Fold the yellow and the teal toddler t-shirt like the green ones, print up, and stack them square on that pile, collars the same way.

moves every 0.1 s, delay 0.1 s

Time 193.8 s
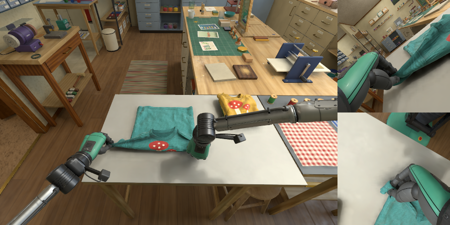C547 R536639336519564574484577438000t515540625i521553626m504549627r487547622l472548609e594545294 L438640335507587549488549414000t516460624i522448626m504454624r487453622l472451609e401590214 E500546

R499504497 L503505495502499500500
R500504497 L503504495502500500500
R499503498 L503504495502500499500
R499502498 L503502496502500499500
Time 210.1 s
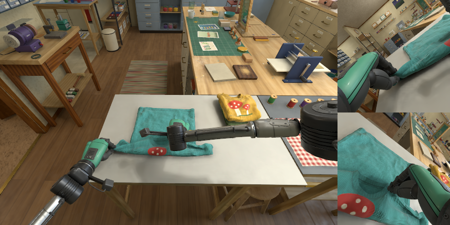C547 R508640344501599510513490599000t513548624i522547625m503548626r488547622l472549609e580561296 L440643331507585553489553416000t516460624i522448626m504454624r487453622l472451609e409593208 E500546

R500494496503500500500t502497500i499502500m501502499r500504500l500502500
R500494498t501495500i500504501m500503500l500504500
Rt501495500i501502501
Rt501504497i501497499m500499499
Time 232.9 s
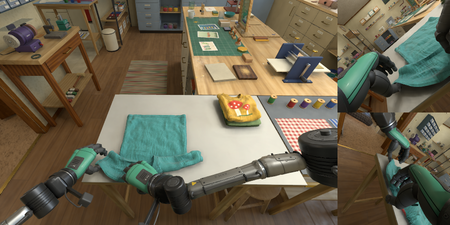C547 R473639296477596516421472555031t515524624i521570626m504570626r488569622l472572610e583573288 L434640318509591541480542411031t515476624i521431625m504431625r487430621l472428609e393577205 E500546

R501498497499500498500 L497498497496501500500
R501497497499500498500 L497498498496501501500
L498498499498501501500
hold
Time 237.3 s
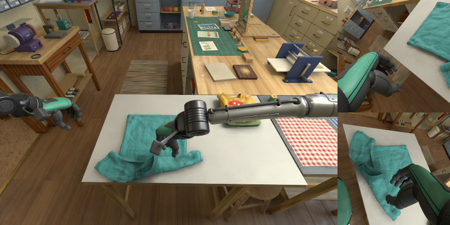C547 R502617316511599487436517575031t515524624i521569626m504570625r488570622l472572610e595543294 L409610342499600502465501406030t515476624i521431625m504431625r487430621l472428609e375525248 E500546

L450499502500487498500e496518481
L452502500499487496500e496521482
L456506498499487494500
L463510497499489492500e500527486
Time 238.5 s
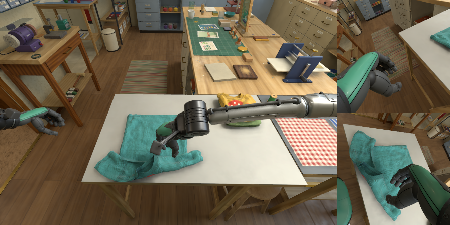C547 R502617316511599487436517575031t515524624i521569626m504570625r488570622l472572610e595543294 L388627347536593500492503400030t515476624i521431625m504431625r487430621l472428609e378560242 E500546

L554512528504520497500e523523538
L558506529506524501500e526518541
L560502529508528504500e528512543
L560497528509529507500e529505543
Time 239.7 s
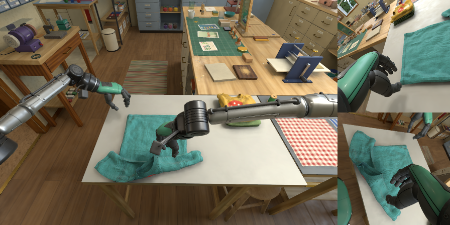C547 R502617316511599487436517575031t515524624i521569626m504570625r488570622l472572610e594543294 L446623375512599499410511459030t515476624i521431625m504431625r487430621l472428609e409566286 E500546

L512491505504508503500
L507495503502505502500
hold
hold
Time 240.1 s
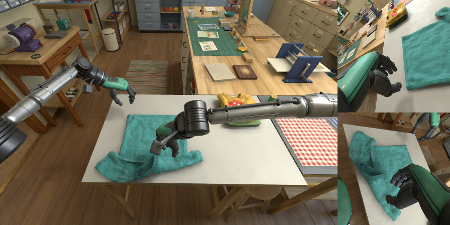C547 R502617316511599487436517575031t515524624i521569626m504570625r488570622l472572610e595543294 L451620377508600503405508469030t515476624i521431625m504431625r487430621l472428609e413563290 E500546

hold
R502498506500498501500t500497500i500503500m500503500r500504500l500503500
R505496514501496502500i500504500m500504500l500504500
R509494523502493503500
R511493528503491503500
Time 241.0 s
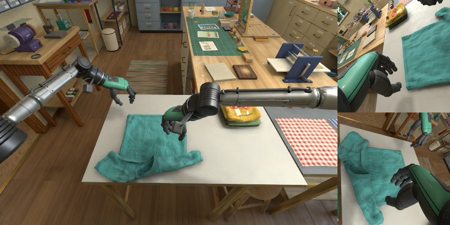C547 R508614332507600493423509563038t515521624i521573626m504573626r488573622l472575610e599541291 L450620377508600503405508469030t515476624i521431625m504431625r487430621l472428609e414563290 E500546

R511500540504488504500
R510501541503490504500
R509504540502491504500
R509506540502491504500
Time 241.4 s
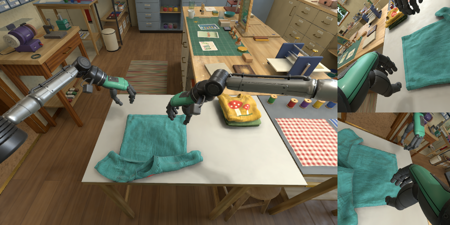C547 R512614349502600499413502550038t515520624i521573626m504573626r488573622l472575610e598542292 L450620377508600503405508469030t515476624i521431625m504431625r487430621l472428609e414563290 E500546

R509510540503491504500
R508512540503492504500
R507513537502493503500
R505512533502493503500
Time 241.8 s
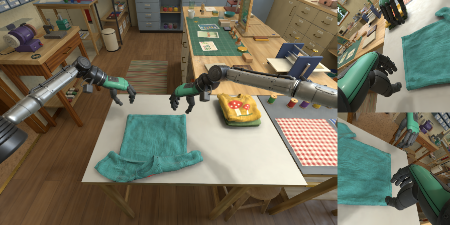C547 R515617366495600501408495539038t515520624i521573626m504573626r488573622l472575610e590550295 L450620377508600503405508469030t515476624i521431625m504431625r487430621l472428609e414563290 E500546

R504510526502494502500
R503508519502496501500
R502504511
hold
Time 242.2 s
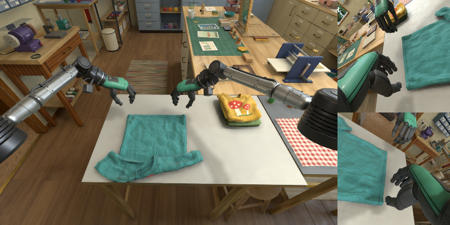C547 R517622377492600502405491531038t515520624i521573626m504573626r488573622l472575610e579556298 L450620377508600502405508469030t515476624i521431625m504431625r487430621l472428609e414563290 E500546

R501500500
hold
hold
hold
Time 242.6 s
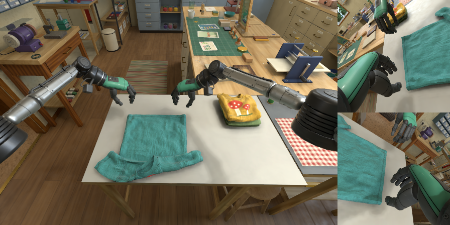C547 R517622378492600503405491530038t515520624i521573626m504573626r488573622l472575610e577556298 L450620377508600503405508469030t515476624i521431625m504431625r487430621l472428609e414563290 E500546

R500502500e500506499 L500502500
R499509500e498523496 L500508500e503518498
R499518499e496541494 L500517500e506534497
R500526500499500501500e494550494 L500526500e508541498
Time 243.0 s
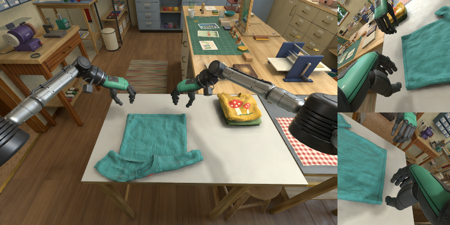C547 R517623377492600503405491530038t515520624i521573626m504573626r488573622l472575610e577558298 L451620377508600503405509469030t515476624i521431625m504431625r487430621l472428609e414563290 E500546

R501528501e493549494 L500528501e508540499
R500526501500500500500e493544495 L500525501e506537499
R500522500e495540496 L500521500e505535499
R500515500e497537497 L500515500e502533499
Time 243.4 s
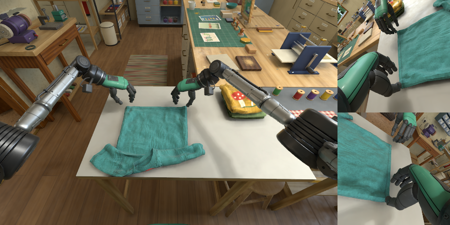C548 R517624375491600502405491530038t515520624i521573626m504573626r488573622l472575610e574567293 L451621375508600502405508469030t515476624i521431625m504431625r487430621l472428609e418569287 E500546

Re496529497 L500507500501500500500e503525499
hold
hold
hold
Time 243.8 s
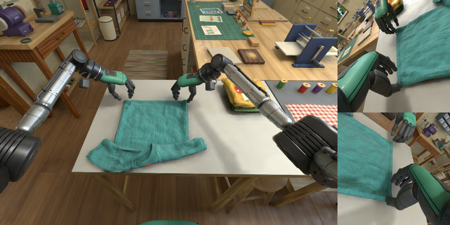C549 R517620374491600502405491530038t515520624i521573626m504573626r488573622l472575610e573572290 L450618373508600503405509469030t515476624i521431625m504431625r487430621l472428609e418573285 E500546

hold
R502502499500499500500 L500502499500501500500t500502500i500498500m500498500r500498500l500498500
R504503498500498500500 L499504499500502500500t500504500i500496500m500496500r500496500l500496500
R506504497500497500500 L498506499500503500500
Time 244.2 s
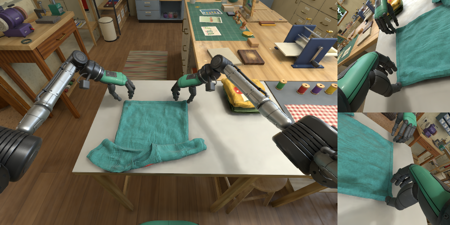C549 R517621374492600502405491529038t515520624i521573626m504573626r488573622l472575610e573572291 L450619373508600503405509470032t515476624i521430625m504430625r487429621l472427609e419573285 E500546

R506504497500496500500 L498507498500504500500
R506505497500495500500 L499508498500505500500
R505506497500494500500 L499509498500505500500
R502507498 L499509499500504500500
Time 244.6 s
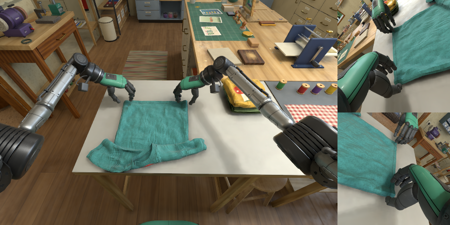C549 R520623372491600502403491523038t515520624i521573626m504573626r488573622l472575610e573572290 L450622373509600502404509475038t515479624i521427625m504427625r487426621l472424609e420572286 E500546

R501508499500498500500 L499510500500503500500
R500508500 L499509500
R501508500 L500508500
R500506500 L500507500
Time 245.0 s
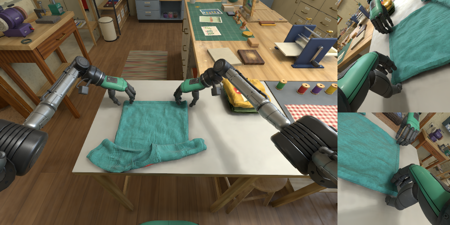C549 R520626372491600502403491521038t515520624i521573626m504573626r488573622l472575610e572572291 L449625372509600502403509479038t515479624i521427625m504427625r487426621l472424609e422571288 E500546

R500505499 L500505500
L500502500
hold
hold
hold
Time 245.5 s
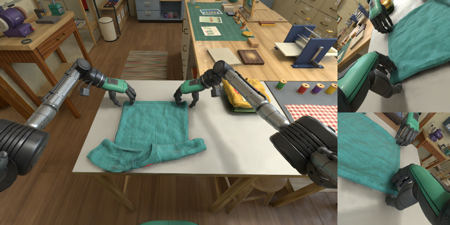C549 R520627372491600502403491521038t515520624i521573626m504573626r488573622l472575610e571573291 L450627372509600502403509479038t515479624i521427625m504427625r487426621l472424609e422572288 E500546

hold
L500501500
L500502500
L500502500
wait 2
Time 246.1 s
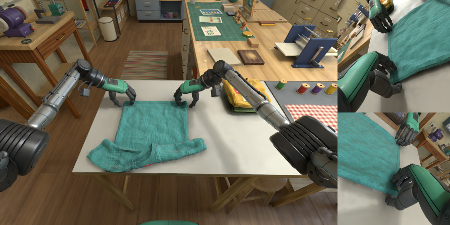C549 R520627372491600502403491521038t515520624i521573626m504573626r488573622l472575610e571573291 L450628372509600502403509479038t515479624i521427625m504427625r487426621l472424609e422572288 E500546

hold
hold
L500501501
hold
Lt500501501
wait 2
L500503500t499501500
L499504500
hold
R500502500500500500500 L500504500
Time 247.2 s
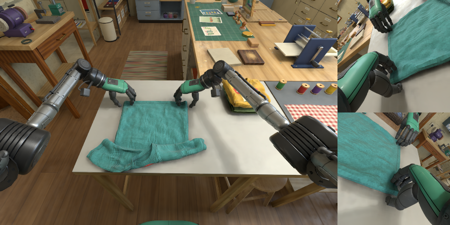C549 R520627372491600502403491521038t515521624i521573626m504573626r488573622l472575610e571573291 L449628373509600502403509479037t516479624i521427625m504427625r487426621l472424609e423571289 E500546

L500504500
Lt498501500
Rt501503500i500497500m500497500r500497500l500498500 L500504500t499498500i500502500m500503500r500502500l500503500
R498502501t501505500i500494500m500495500r500495500l500496500 L501504500t499495500i500504500m500505500r500505500l500505500
R497502501m500495500 L502504501m500505500
R496502501t500505500i500494500m500495500r500495500l501495500 L504504501i500504500m500505500r500505500l500505500
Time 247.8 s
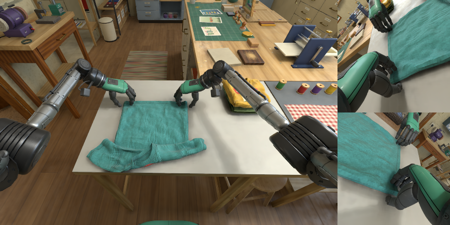C549 R520627372492600502403491520032t515523624i521569626m504570626r488570622l472573610e571573291 L449628373508600502403508479034t515479625i521429625m504430625r487429621l472428609e423571289 E500546

R496502501t500504500i500494500m500494500r500495500l501495500 L504504501t500494500i500504500m500505500r500505500l500505500
R496502501500500501500t500505500i500494500r500495500l500495500 L505504501i500504500m500505500r500505500l500505500
R497502501t500505500i500494500m500494500r500495500l500495500 L505504501t500494500i500504500m500505500r500505500l500506500
R497503501t500505500i500494500m500494500r500495500l500495500 L505504500500500498500t500493499i500504500m500505500r500505500l500506500
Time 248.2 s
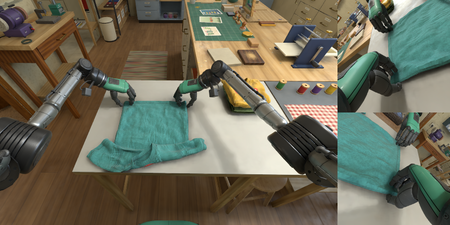C549 R519627373491600502403491520022t515527625i521563626m504564626r488564622l472567610e570573291 L451628373508600502403508479027t515477625i521434625m504436625r487435621l472433609e423571289 E500546

R497503502t500505500i500494500m500494500r500495500l500494500 L505504500t500492499i500504500m500505500r500505500l501506500
R496503501t500506500i500494500m500494500r500495500l500494500 L504503501i500504500m500505500r500505500l501506500
R496503501500500501500t500506500i500493500m500494500r500495500l500494500 L504503501t500494500i500504500m500505500r500505500l500506500
R496503501t500506500i500493500m500494500r500495500l500494500 L505503501t500495500i500504500m500505500r500505500l500505500
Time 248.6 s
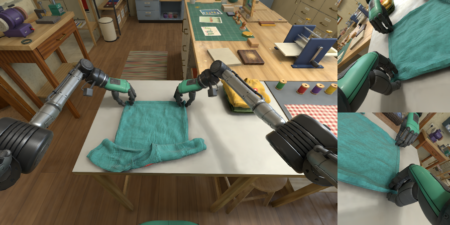C549 R517627373491600502403491520010t515531625i521556626m504557626r488558622l472560610e569572292 L452628373509600502403509478016t515471624i521439625m504442625r487441621l473441609e424571289 E500546

R497503501t500507500i500493499m500494500r500495500l500494500 Lt500495500i500505500m500505500r500505500l500506500
R497503500t500507499i500494498m500494499r500495500l500494500 L503503500500500499500t500494500i500505500m500505500r500505500l500506500
Rt500508499m500494499r500495500l500494500 Lt500494500i500505500m500505500r500505500l500506500
R499503500t500509499r500495500l500495499 Lt500494500i500505500m500506500r500505500
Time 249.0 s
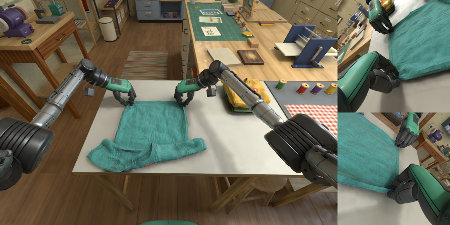C549 R516627373490599502403490520000t515535625i521550625m504550626r488552622l472553610e568572292 L453628374510600502403510478006t515467625i521444625m504448626r487447622l472448610e424571289 E500546

Rt500505499i500499500m500499500r500495500 Lt500493500i500505500r500505500
Rt502521492i498489496m501495497 Lt501493499i500505499m500504499
Rt505536482i497480491m501490494 Lt501492499i500506499
Rt507546473i497474486m501486492 Lt501490499
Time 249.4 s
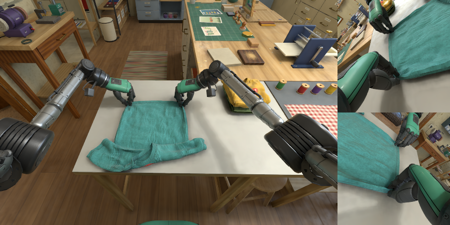C549 R516627373490599502403490520000t514536625i521550626m504549626r488547622l472549609e568572292 L453628374510599502403510478000t514463626i521449626m504451626r487453622l472451609e424572289 E500546

Lt502480493i499508497m501506497
Rt508544474i497476487 Lt504465483i498517492m501511494
L501503500t507453472i497525487m502514492
hold
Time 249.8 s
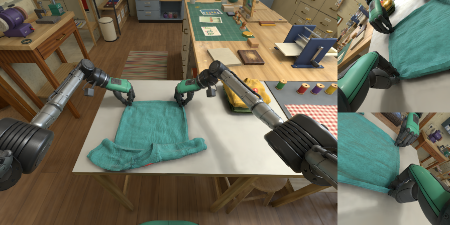C549 R516627373490599502403490520000t514539625i521549625m505549626r488547622l472549609e568572292 L453628374510599502403510478000t515461626i521448626m505451626r487453622l472451609e424572289 E500546

Lt506455473
hold
hold
R501500499 L500500500
R501498499501500500500 L501498499501500500500
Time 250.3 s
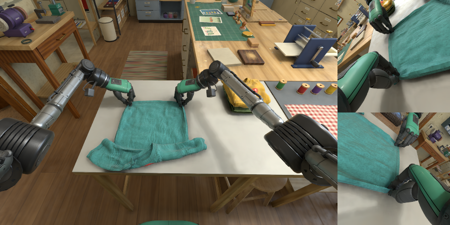C549 R516627373490599502403490520000t514539625i521549625m505549626r488547622l472549609e568572292 L453628373510599502403510478000t515459625i521448626m503452626r487453622l472451609e424572289 E500546

R500495499502500499500m500486492 L501495498502500500500i497526487
R500492498502500499500 L501492497502500501500
R500490498503500499500 L500489497503500501500
R501489498503500499500 L500488497503500501500
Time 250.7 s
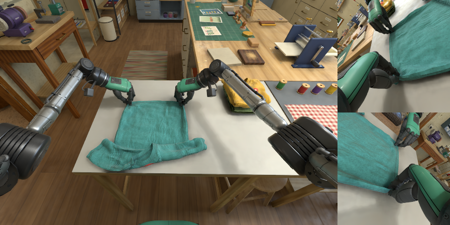C549 R516625372491599505403490520000t514539625i521549625m504549626r488547622l472549609e571573290 L453625373509599505403510479000t515458625i521448626m503452626r487453622l472451609e423573287 E500546

R500489498503500499500 L500488497503500501500
R501489498503501499500 L500488497503499501500
R500490498503501499500 L500490496
R500490498503500499500 L501490497502500500500
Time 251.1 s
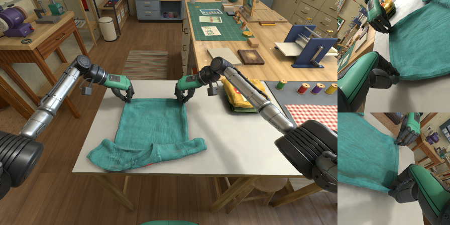C549 R517621372493599509403491520000t514539625i521549625m504549626r488547622l472549609e574574289 L453621372507599509403509478000t515458625i521448626m503452626r487453622l472451609e419576284 E500546

R500493498 L500493497502500501500
R501495499501500500500 L500495499
R500497499 L500497499501500500500
hold
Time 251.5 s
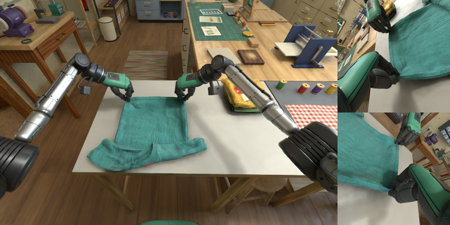C549 R517618372493599512402491520000t514539625i521549625m504549626r488547622l472549609e576574288 L453618371506599512403508478000t515458625i521448626m503452626r487453622l472451609e417576282 E500546

hold
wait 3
R500496498501500499500 L501496498501500500500
R500491496503500499500 L501492495502500501500
R501486493504501499500 L500486492504500501500
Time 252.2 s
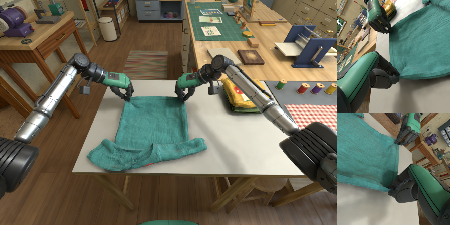C549 R517617371494599512402491520000t514539625i521549625m504549626r488547622l472549609e577574288 L453617371506599512403509479000t515458625i521448626m503452626r487453622l472451609e417577281 E500546

R501483490505501499500 L500483490505500501500
R501479488506501499500 L501479489506499501500
R501477487506500499500 L501478487506499501500
R502477487506500499500 L501477486506500501500
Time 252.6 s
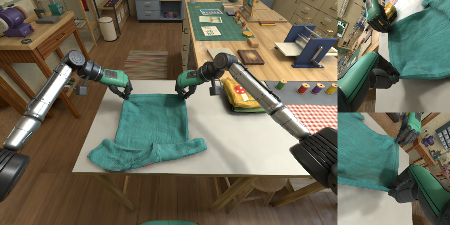C549 R517611368495598519402491520000t514539625i521549625m504549626r488547622l472549609e583575285 L453611368504598519403508478000t515458625i521448626m503452626r487453622l472451609e412579277 E500546

R502477487506501499500 L501477486506500501500
R501477487506501499500 L501477487506500501500
R501477487507500499500 L502478486506499501500
R501477487507500499500 L502477486506499501500
